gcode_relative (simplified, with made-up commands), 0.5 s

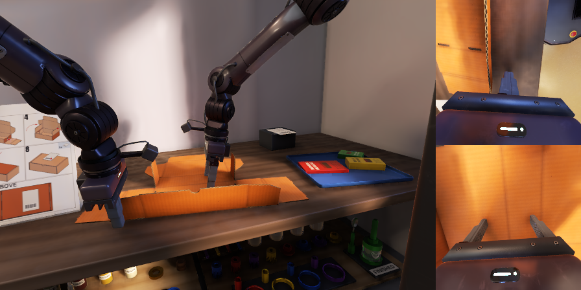R 507 7 16, 4 20 -98, 98 -21 0, 94. L 343 248 32, 17 -4 -98, -96 20 -18, 0. Base. Camera -129 178 293, 92 -29 -26, -32 -95 -5

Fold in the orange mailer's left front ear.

T1 G91 G1 X0.0 Y0.0 Z0.0 A0.0 B0.0 C0.0 S95.4
T2 G91 G1 X32.2 Y5.5 Z7.6
